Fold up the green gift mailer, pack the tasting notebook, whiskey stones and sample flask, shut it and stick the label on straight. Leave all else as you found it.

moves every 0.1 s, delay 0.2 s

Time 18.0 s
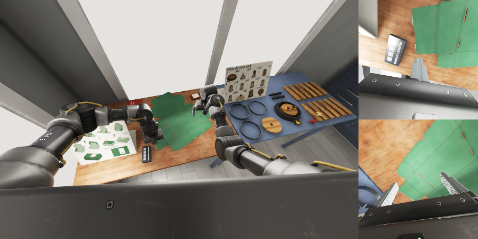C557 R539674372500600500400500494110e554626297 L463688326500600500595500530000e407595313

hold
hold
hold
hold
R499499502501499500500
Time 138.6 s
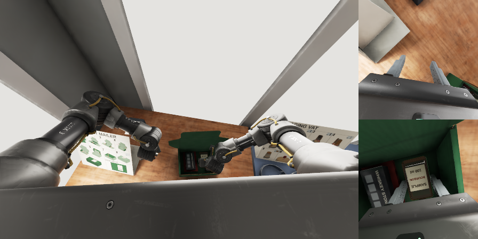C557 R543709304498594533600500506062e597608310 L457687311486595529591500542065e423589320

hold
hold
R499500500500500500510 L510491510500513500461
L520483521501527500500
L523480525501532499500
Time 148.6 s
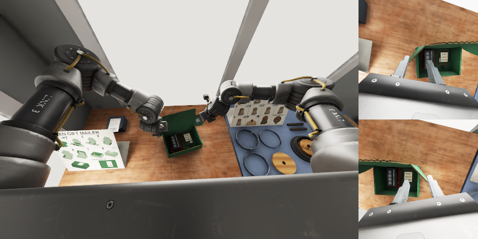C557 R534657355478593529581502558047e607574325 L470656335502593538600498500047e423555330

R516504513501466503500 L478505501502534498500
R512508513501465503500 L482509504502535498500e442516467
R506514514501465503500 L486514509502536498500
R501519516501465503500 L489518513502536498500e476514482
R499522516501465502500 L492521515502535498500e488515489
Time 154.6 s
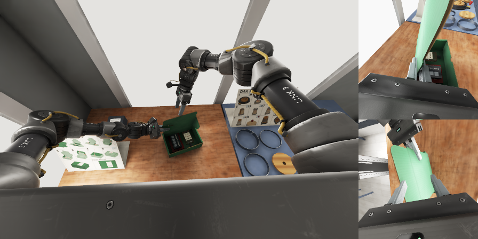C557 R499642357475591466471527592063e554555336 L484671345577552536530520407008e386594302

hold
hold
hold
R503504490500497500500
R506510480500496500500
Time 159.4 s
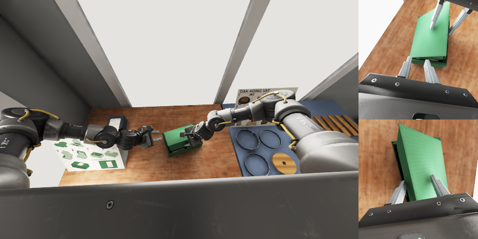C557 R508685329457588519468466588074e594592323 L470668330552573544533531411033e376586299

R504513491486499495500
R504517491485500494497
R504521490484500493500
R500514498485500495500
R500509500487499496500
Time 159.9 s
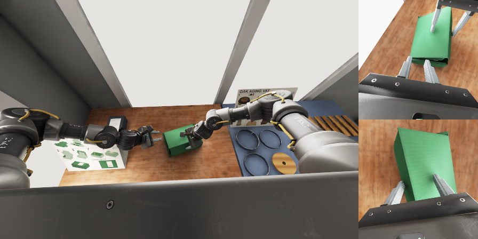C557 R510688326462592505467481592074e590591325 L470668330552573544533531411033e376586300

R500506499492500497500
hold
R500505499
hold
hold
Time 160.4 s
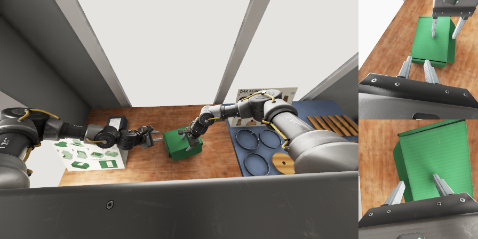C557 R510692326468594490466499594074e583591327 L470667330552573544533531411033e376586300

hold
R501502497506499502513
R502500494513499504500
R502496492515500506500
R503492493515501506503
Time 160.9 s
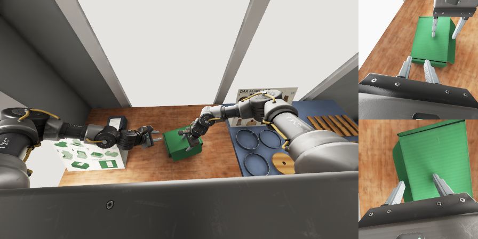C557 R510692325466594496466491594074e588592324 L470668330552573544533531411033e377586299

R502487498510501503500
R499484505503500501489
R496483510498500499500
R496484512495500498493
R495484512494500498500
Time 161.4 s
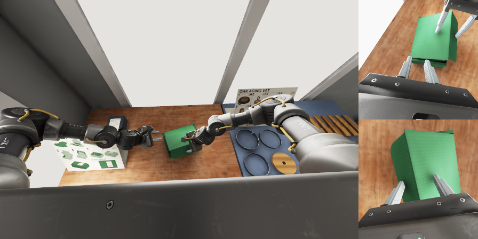C557 R510687324460591513468473591075e593592323 L470667330552573544533531411033e376586299

R496487511495500499491
R496489511497500499500
R497490511498500499500
R497494507
R498498504499500500500
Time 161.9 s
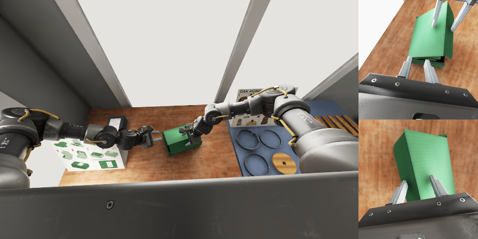C557 R508679330463593504467483593059e589584328 L470667330552573544533531411033e376586299

hold
hold
L496507515493500500468e507487513
L491514531486500500500
L490516539483499500500
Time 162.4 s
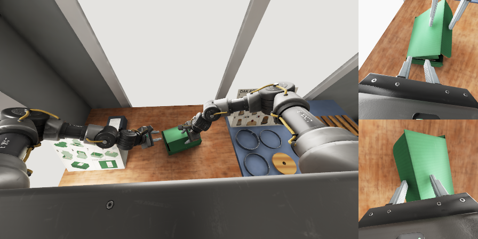C557 R508677331463593503467484593059e588583328 L470668330553573543532529410033e377584301

L492517537483499500500
L500518536484499500500
L510520533485499500500
L521521528487499500500
L529522524489500500500
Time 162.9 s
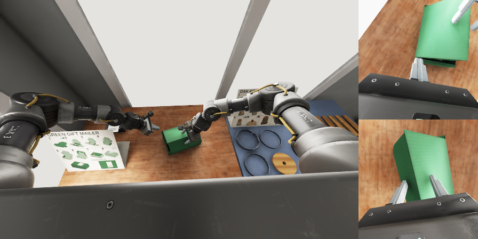C557 R508678331463593503467484593059e589583328 L467677348553582522534504406000e387579310

L534524522490500500500
L534524520491499501500
L530525513494499501500
L526526507496500500500
L515519502
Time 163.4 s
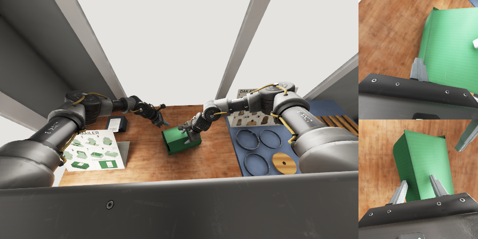C557 R508677331463593503467484593059e588583328 L482689361553585504534483408000e417588319

L507509501
L503505498
R499500501 L504503494
R498500504501499500500 L502502496
R498501507502498501492
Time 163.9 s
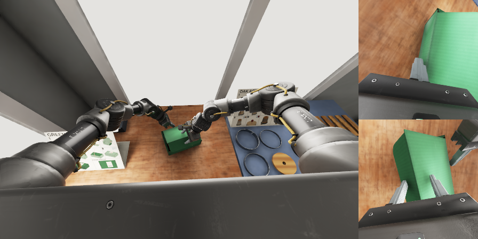C557 R508678331463593503467484593059e588583328 L491697362553585501534479408000e432596317

R498500507503498501500 L500500500
R498500506505499502486
R498500506507500503500
R498501504507500503500
R498500504505500502500
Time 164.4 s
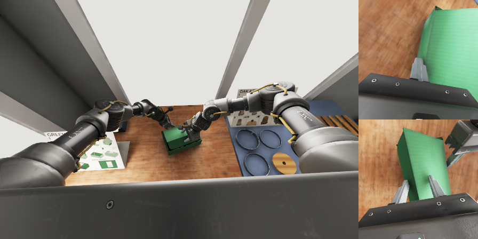C557 R507677333461592507465478591046e590584327 L491698362553585501534480408000e432596317

hold
hold
hold
hold
R499507499506500502500
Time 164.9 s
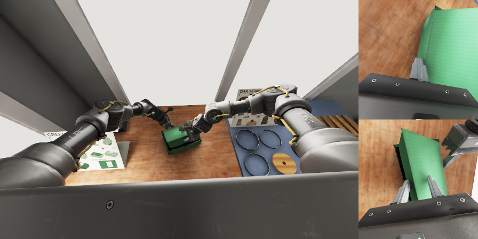C557 R507677334459591511465473590046e591584327 L491698362553585501534480408000e432596317

R500514497511500504500
R501515495512500505500
R501513496512500505500
R500512497511500505500
R500511498507500503500
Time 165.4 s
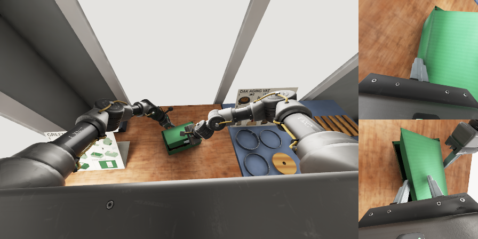C557 R507682332456587521466462586045e594590323 L491698362553585501534480408000e432596317

R500507499499500500500
R499503501491500497500
R499502501487500495500
R500503501486500494528
R500506499485500494500
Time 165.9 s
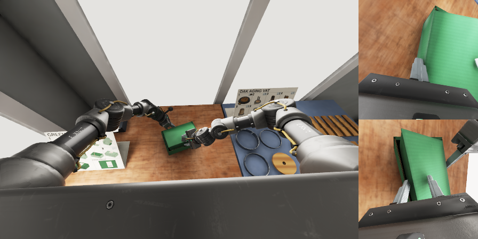C557 R508686331454586523466460585046e594594321 L491698362553585501534480408000e432596317

R501507498484500494500
R502507496485500494500
R502507497487500494500
R501509498489500495500
R501509499491500496500
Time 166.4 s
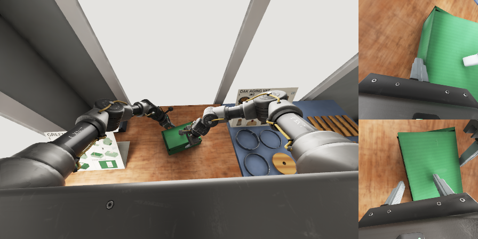C557 R508690330464593498464488592074e584591326 L491698361553585501534479408000e432596317

R500506500494500498500
R500503500
hold
R500501500
hold
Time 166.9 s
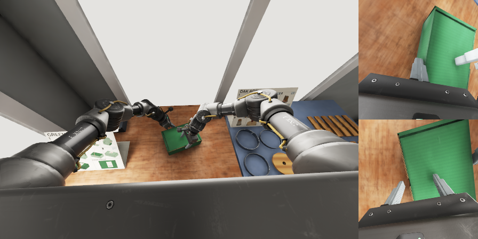C557 R508692330468594487463500593074e580591326 L491698361553585501534479408000e432596317

hold
R505487501 L492488500
R512475504500500500466 L482475501499497500540
R525480507 L468468509497484501540
R539493507 L459467516494471502540
R546498508 L453466520493466503540
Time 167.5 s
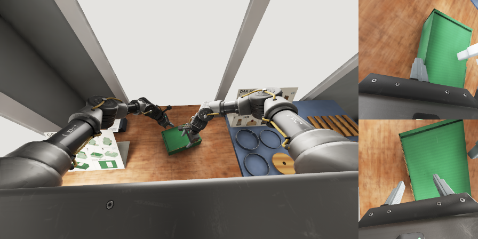C557 R512686331468594488463500593072e586586327 L486691362553585503539479410008e419590319

R547499508 L453467521493465503540
R547500508 L453467521493464503540e463478494
R546500509 L453468520493464503540e469477494
R546499509 L452468519493464502538
R545499508 L452469517493465502500
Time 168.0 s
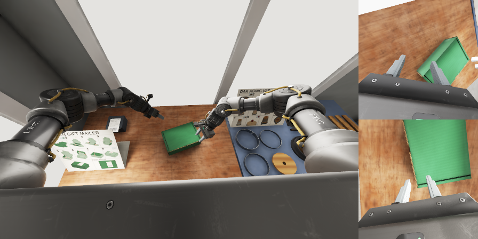C557 R534685335468594488463500593040e601582324 L463675372542588521582473450073e399581316

R542499507 L452474514493465502500
R538499507 L452480510493465501500
R526500505 L452490502494464499500
R511500503 L452500495494464498500
R503499501 L450511487494464497500
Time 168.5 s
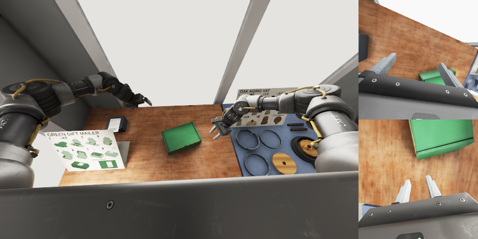C557 R558685340468594488463500593040e615578318 L436659380520593531595474516110e387571313

L450519481495465495500
L450524477496465494500
L451525476496464494500e477512475
L453525476496465495500e481511477
L452525476496465495500e483512477
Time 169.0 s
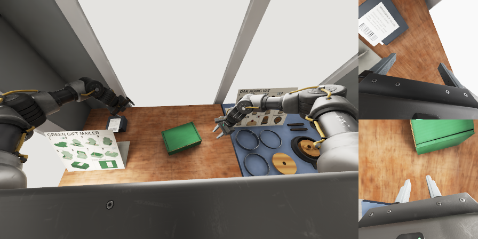C557 R561685341468594488463500593040e617577318 L407667371506595530556472578110e373577300

L454524476497466495500e486511478
L458522478497469495500
L473515486498480496500
L488507494499491498500
R501501500 L498501498
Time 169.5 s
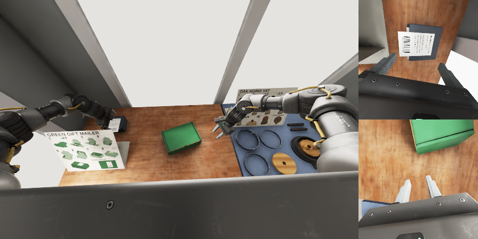C557 R561685341468594488463500593040e617577318 L383680358498597525497475597110e366583290

L500500499
hold
L500500500
L500503501
L498522505500499500500
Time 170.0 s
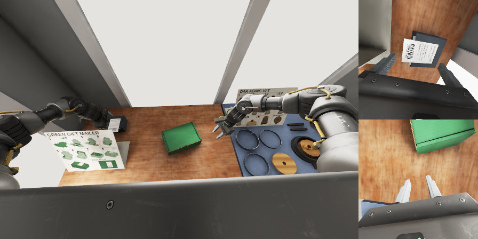C557 R561685340468594488463500593040e616577317 L381681357498597524493476597110e366583289

L497539509
L498535508
L500521506
L500508506
L499500506
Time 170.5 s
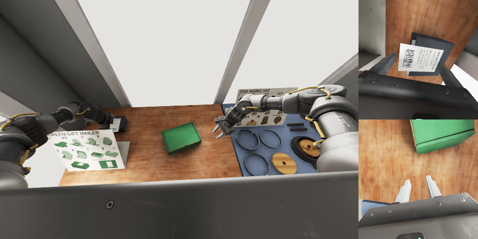C557 R561685340468594488463500593040e617577317 L380693360499597524492476597110e373590293

L499490505
L500483503
L500479505
L500481506
L499488503
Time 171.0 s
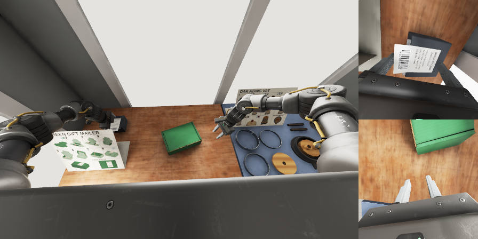C557 R561685341468594488463500593040e616577318 L380691363498597524492476597110e375590295

hold
hold
L500500500500499500460
L500500500500499500460
L501500500500500500460
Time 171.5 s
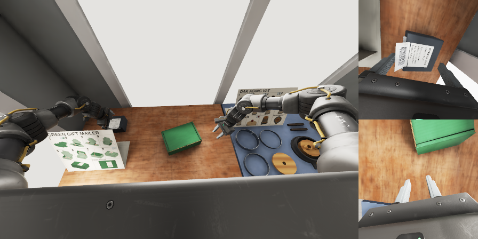C557 R561685341468594488463500593040e616577318 L380686364498597524492476597110e373587295

L501500500500501500460
L500500500500500500472
hold
hold
hold
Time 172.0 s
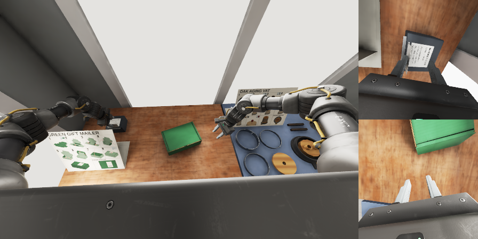C557 R561685340468594488463500593040e616577318 L380686364498597524491476597048e373587295

L500500499500500500460
L501502493
L501503487
L501503485
L501504485
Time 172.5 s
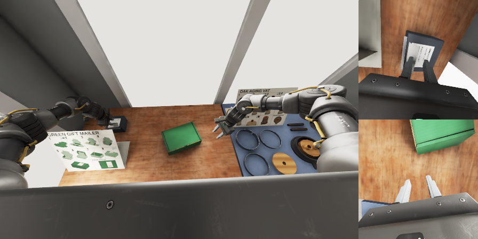C557 R561685340468594488463500593040e616577317 L380687362498597524491476597012e371587293

L501506486
L500508489499501500495
hold
hold
hold
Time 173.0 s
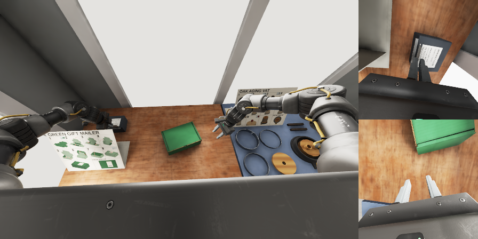C557 R561685341468594488463500593040e616577318 L381688357498597525492475597001e368588289

L501497500
L501489501
L500482504
L499479508
L499478511
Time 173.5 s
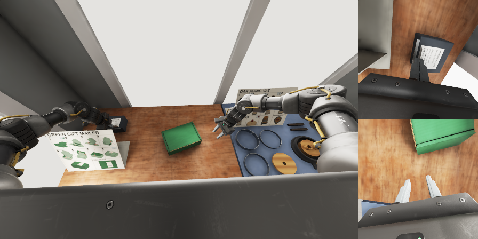C557 R561685341468594488463500593040e617577318 L381685357498597524491476597000e367586289

L500473512e499483509
L500467513
L498463513
L499466511
L499477508
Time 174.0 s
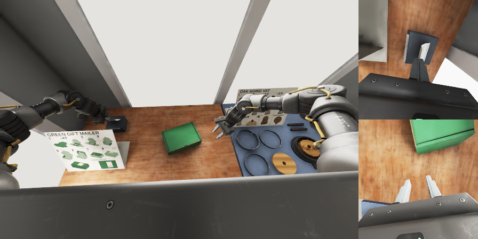C557 R561685340468594488463500593040e616577317 L380671363498597524492475597000e366577292

L499490503
L500497501
hold
hold
hold
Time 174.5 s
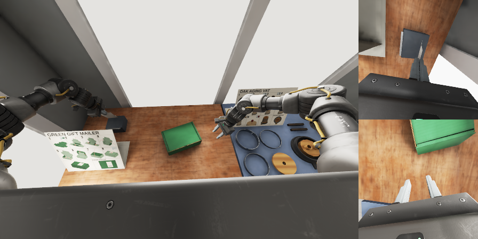C557 R561685340468594488463500593040e617577318 L380662366498597524492476597000e366574294

B496500496
B484500484
B469501467
R501495495 L501494496 B456502447
R504494492501501500500 L505491494 B449504439
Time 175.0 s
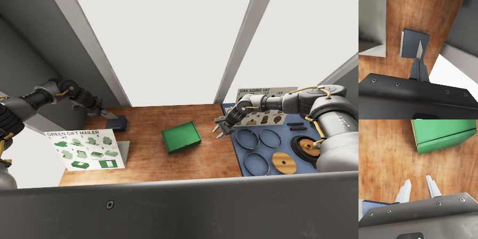C557 R561685339468594487463501593040e619577311 L380663364498597524491476597000e368574291

B446504438
B451504444
B462503457
B477502473
L495506504
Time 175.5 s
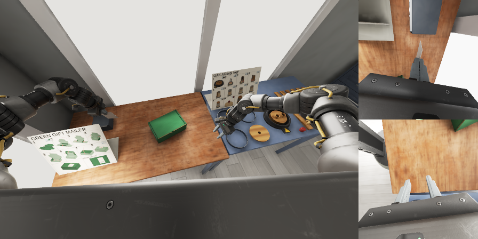C557 R560684341468594488464499593040e615577320 L380660367498597525492475596000e364574296

R498505505 L497506503
hold
hold
hold
hold
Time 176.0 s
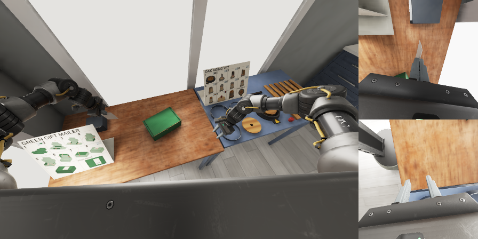C557 R561685340469594487464500593040e617577316 L380663365498597524492476597000e366574292

hold
hold
hold
hold
L519491511503497501500 B500500500
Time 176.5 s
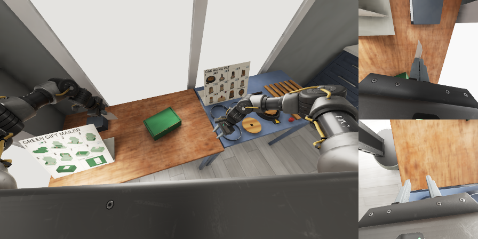C557 R561685340469594488464500593040e617577317 L380662366498597524492476597000e366574293

L537486523507494501500
L544486530508493502500
L545487530507492502500
L544487529507492502500
L544487529508493502500
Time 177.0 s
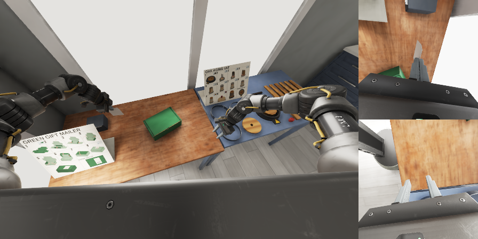C557 R561685341469594488464500593040e617577318 L395657376494594533484467593000e374575302

L544488526508493502500
L545491522508492502500
L549496515508492502500e537505520
L550501507508492503500e537507517
L550507499508492503500
